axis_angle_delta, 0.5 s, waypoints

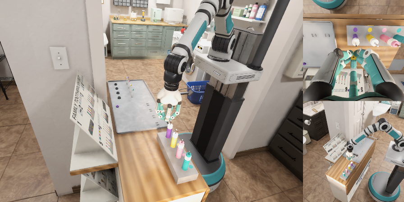R 572 311 165, 0 0 -100, 85 53 0, 14, tips 0 -14 147, 14 -4 146, 9 12 147, -9 13 147, -15 -5 147. Base. Camera 902 851 632, -35 -77 -53, -93 37 9

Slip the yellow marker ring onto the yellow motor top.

position: -2.0 7.2 0.1; rotation: 0.21 0.69 -0.69 0.7; gripper: 0.0; thumb: 0.0 0.5 -0.2; index: -0.4 0.1 -0.2; middle: -0.5 -0.5 -0.3; ring: 0.4 -0.6 -0.3; little: 0.6 0.4 -0.4
base: 0.0 0.0 0.0
